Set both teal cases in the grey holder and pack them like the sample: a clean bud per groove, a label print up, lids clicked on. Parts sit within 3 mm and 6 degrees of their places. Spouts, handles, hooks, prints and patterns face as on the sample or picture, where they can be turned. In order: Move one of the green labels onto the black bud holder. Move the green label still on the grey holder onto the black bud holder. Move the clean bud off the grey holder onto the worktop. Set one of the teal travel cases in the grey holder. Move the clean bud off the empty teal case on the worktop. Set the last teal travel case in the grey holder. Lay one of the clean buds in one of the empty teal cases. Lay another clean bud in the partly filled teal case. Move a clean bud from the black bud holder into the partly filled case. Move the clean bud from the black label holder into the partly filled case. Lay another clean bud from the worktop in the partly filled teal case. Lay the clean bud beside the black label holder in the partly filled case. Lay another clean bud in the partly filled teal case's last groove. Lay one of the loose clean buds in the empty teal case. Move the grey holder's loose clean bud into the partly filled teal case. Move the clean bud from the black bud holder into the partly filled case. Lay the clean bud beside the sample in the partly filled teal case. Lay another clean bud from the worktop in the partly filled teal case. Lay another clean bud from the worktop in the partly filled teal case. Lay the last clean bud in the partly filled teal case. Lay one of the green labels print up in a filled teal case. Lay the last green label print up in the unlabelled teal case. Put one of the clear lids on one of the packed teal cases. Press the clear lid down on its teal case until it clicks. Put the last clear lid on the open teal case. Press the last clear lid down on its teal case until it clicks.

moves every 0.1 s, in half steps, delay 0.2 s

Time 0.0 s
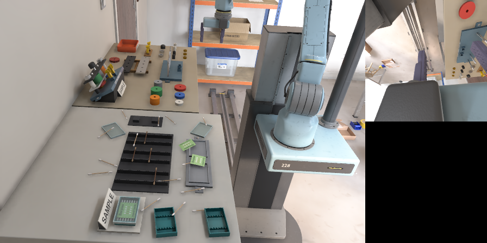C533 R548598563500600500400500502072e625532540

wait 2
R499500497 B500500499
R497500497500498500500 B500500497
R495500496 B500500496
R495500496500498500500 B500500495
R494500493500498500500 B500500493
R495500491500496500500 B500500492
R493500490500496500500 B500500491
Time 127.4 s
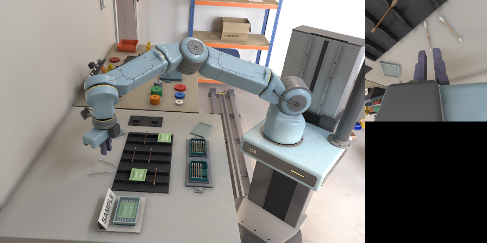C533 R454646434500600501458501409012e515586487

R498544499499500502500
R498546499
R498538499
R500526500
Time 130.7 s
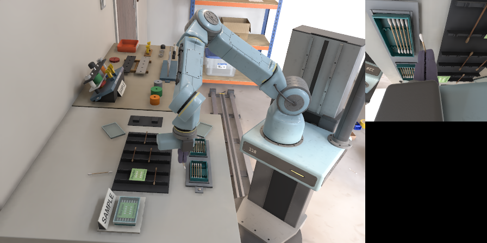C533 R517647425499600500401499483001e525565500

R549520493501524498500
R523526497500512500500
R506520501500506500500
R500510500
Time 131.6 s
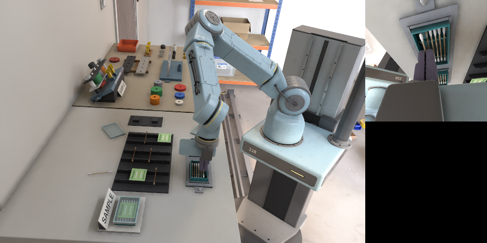C533 R528652424500600500400500501001e525565497

R500500500500500500506
hold
hold
R500498500
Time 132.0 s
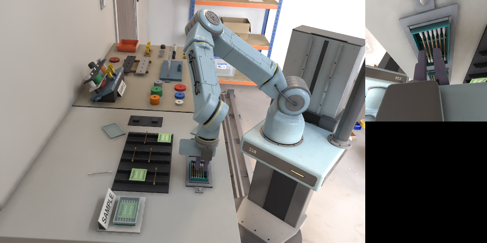C533 R528652424500600500400500501012e525565497

R500486500500502500500
R494476499500508500500
R468474499500520500500
R438478497500534500500
R412488496500544500500
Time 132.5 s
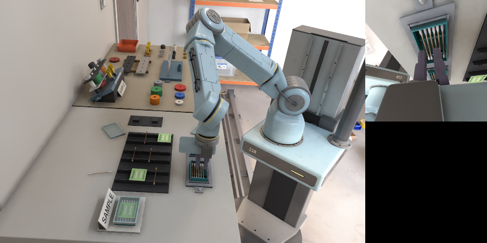C533 R527649423500600500400500506012e526563498

R398496494500550500500
R389500494500552500500
R389500494500554500500
R389500494500554500500
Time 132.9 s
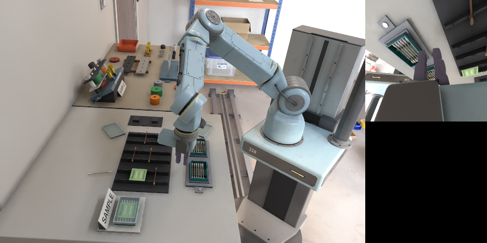C533 R507646423500600500408500539012e524567496

R389500494499552502500
R389500494499554502500
R391500495500552500500
R393500494500550500500
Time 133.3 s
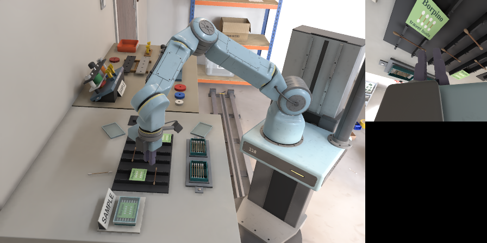C533 R482646422500600500431500572012e520574489

R402500494499546502500
R417500494499542502500
R433500494500534500500
R449500497500524500500
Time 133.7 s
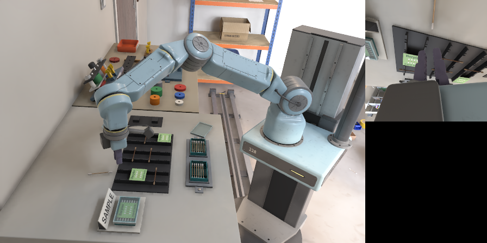C533 R460646421500600500462500593012e516585477

R466500498499516502500
R485500500
hold
hold
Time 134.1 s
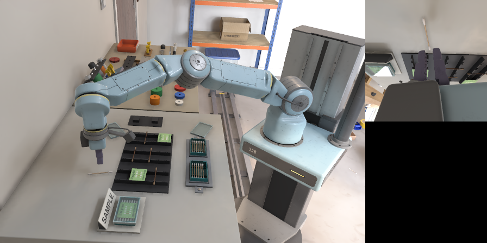C533 R450646420500600499478501598012e516591469

hold
R500520500
R501540498
R500550500501502498500
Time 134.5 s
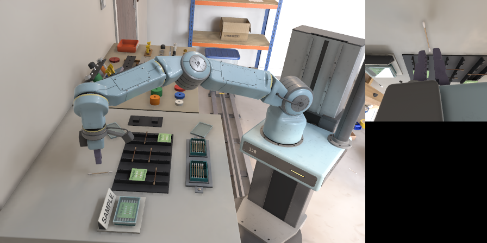C533 R450648420500600500478500598012e515592469

R500544500
R500532500
R500518500
R500506500
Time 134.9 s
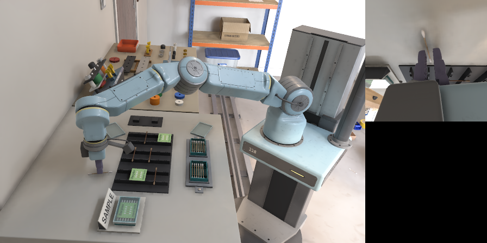C533 R450657420501600500479500598012e514596470

hold
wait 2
R500500500500500500488
hold
hold
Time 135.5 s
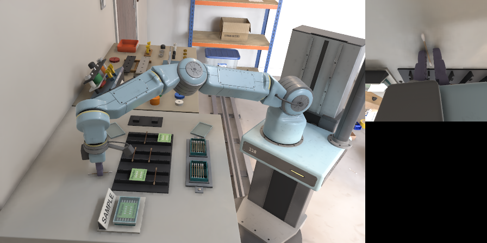C533 R450658420500600500479500598012e514597470

hold
hold
hold
R500494500500498500500
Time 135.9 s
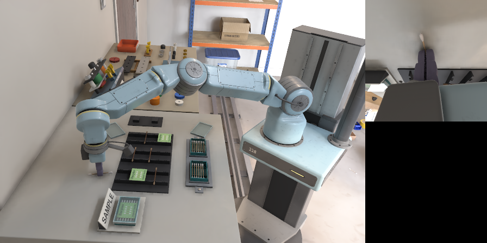C533 R450658420500600500479500598001e514597470

R500482500500496500500
R511468500500488500500
R530456500502476501500
R551458503500468500500
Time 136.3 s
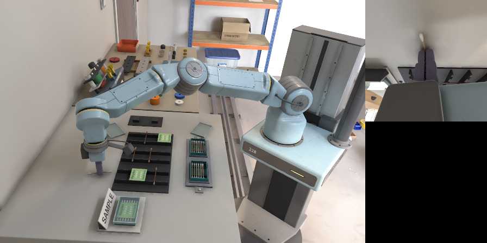C533 R450656420501600500476500597001e514594471

R571470503500464500500
R585482505500460500500
R597490504500456500500
R605496505501452498500
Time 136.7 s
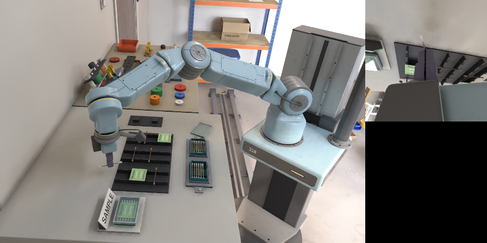C533 R463648420500600500453500588001e517581482

R607500506501452498500
R607500506500452500500
R607500506500452500500
R607502506501452498500
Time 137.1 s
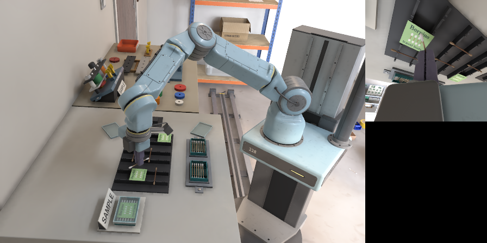C533 R486647422500600500425499566001e521571492

R605502505501452498500
R605500505501454498500
R603500504501454498500e510484511
R592504504500458500500
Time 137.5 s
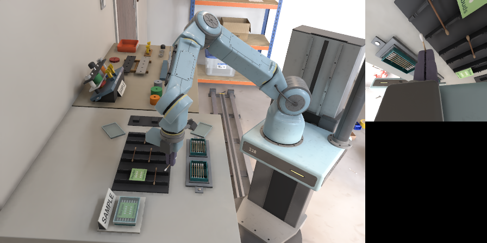C533 R509647423499600500406499535001e525564497

R573512504500466500500
R555520500501472498500
R529524500501484498500
R509522500498494499500
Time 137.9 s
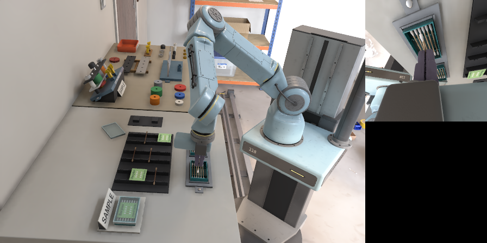C533 R528648423499600500400499506001e526563497

R502512501
R499504502500500500500
hold
hold
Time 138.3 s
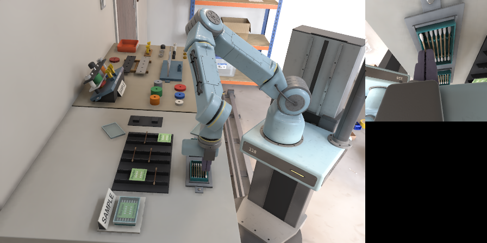C533 R530652423500600500400500501001e525565496

hold
R499500502
hold
hold
hold
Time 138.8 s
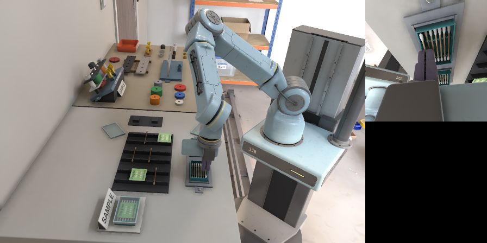C533 R530652424500600500400500501001e525565497

R500500500500500500510
hold
R500496500
R500492500
R497482501
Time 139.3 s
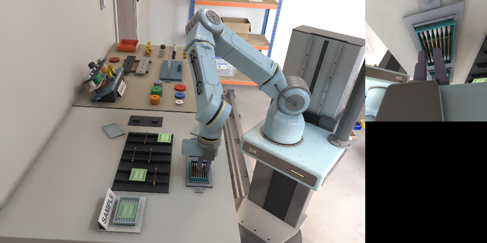C533 R530652424500600500400500501016e525564497

R492468499500500500492
R492470499
R496486498
hold
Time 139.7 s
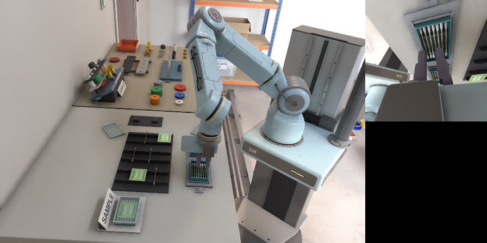C533 R529647424500600500400500501008e527562498

hold
hold
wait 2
R498490499500500500540
R494484499500500500540
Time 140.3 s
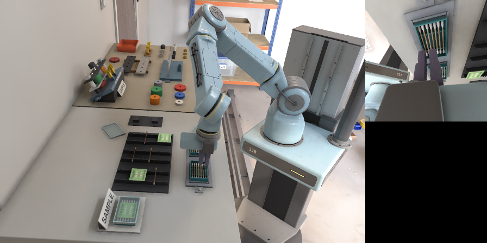C533 R529646424500600500400500501006e527562498

R472488494500500500540
R448496490500500500540
R425500486
R413500483500502500500
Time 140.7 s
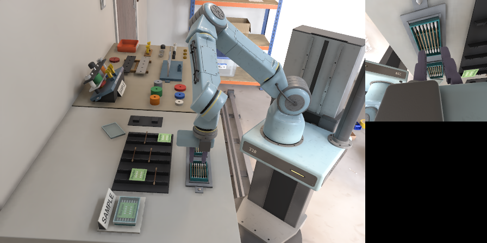C533 R522644422500600500400500501038e527562498

R405500482
R405500482
R413500483
R420500484
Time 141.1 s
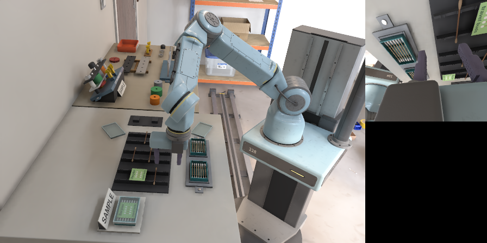C533 R503644419500600500400500502052e523567493

R433506488
R449510491500502500500
R468514494
R484516497
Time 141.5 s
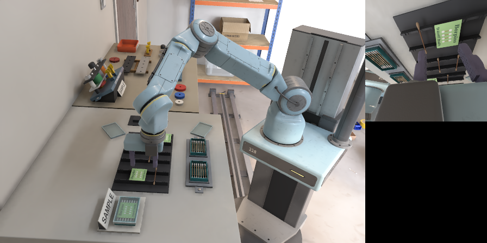C533 R488645416501600500400501503052e520573488

R495510498
hold
R500500500
hold
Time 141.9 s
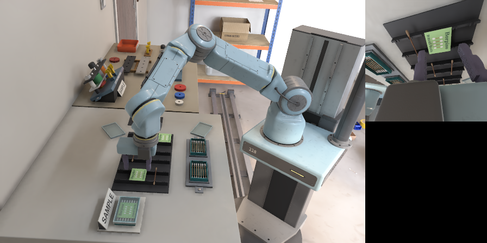C533 R486647416500600500400500503052e519575487

R500502500
R500518500
R500534500
R500532500
R500520500
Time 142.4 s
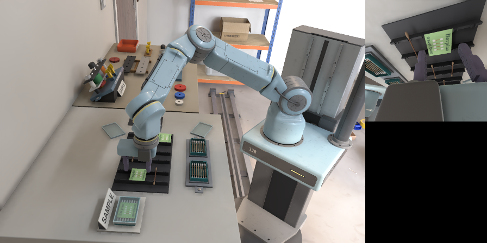C533 R486651416500600500400500503052e518577487

hold
hold
R502500501
hold
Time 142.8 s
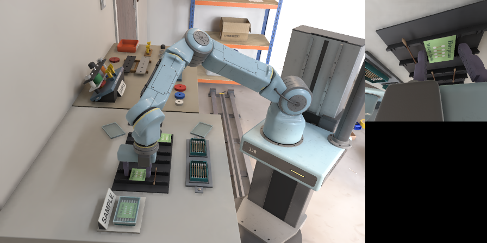C533 R486654416500600500400500503052e518578487

R500500500500500500492
hold
hold
hold
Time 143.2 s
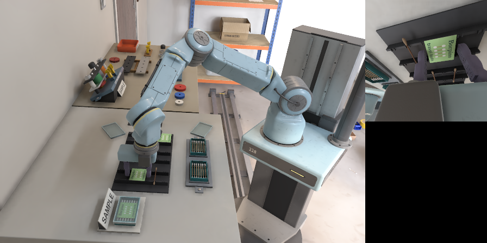C533 R486654416500600500400500503045e518578487

R500498500
R500488500
R504478502
R526472505
R551472509
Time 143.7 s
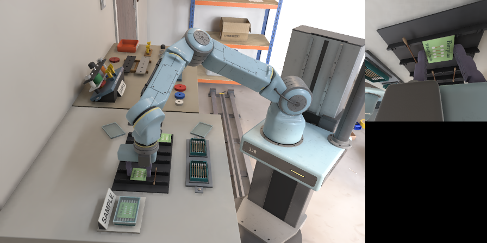C533 R486652416500600500400500503045e518577487

R575482514
R591494516500498500500
R601500519e517472530
R603500520e516474527
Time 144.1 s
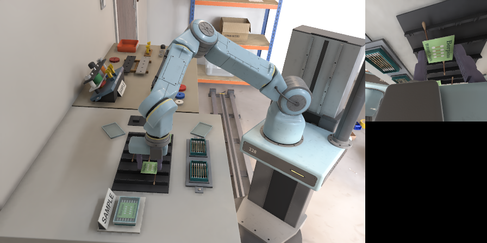C533 R498647418500600500400500503045e522569493

R598502520e516476518
R591502516502498501500e515478511
R573508513
R553516508
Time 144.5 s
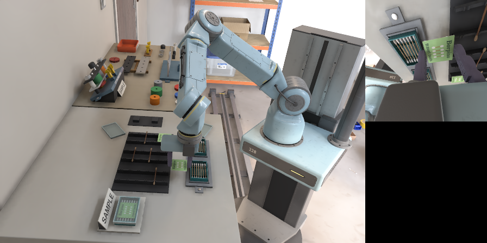C533 R521647422500600500400500502045e526564497

R529522504
R510522502
R502512501
hold
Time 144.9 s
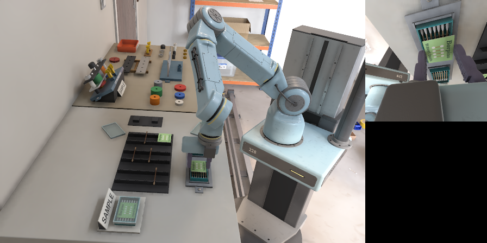C533 R530651424499600501400499501045e525564496

hold
R498500499500500500507
hold
hold
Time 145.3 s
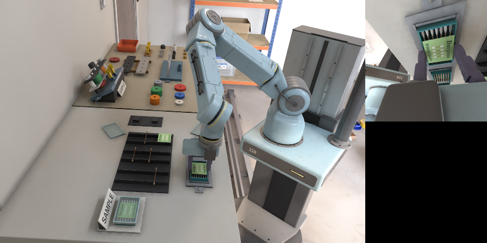C533 R530652424500600501400500501045e525564496

hold
hold
R502492501
R502480501
R491476516
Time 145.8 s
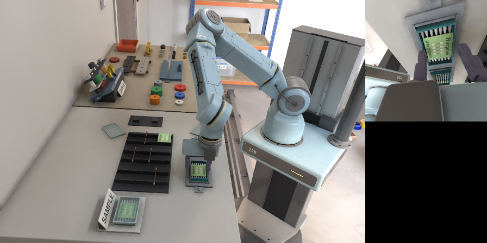C533 R530651424500600501400500501052e525564496

R475484537
R459490558
R448496573
R442500581
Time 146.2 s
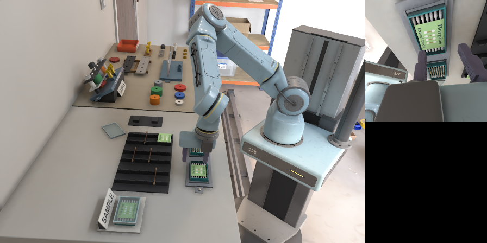C533 R525647431499600500400499501052e528561504

R440500585500502500500
R441500583
R444500578
R451500566
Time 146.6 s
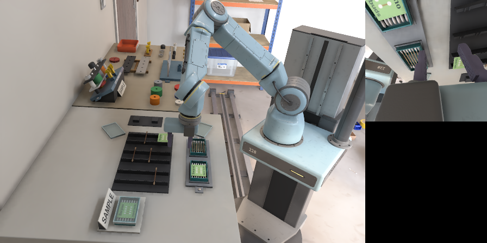C533 R513647449500600500400500502052e532561520

R461500553e508510541
R472500538500500500500e506510531
R481500529
R489500515
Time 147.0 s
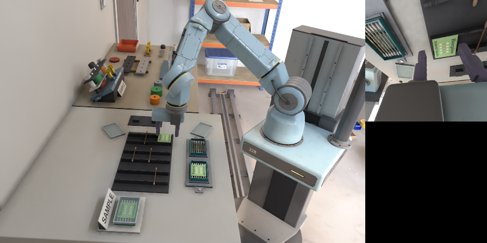C533 R504647461500600500400500502052e534563529

R496500505
hold
hold
R501502498
R501518498
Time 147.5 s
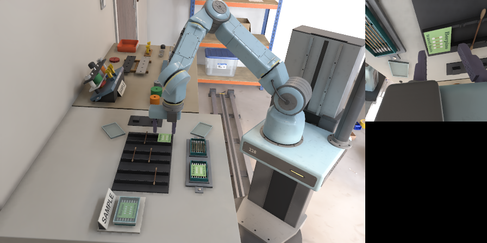C533 R503647463500600500400500502052e535563530

R501532498
R500530500
R500518500500502500500
R500508500
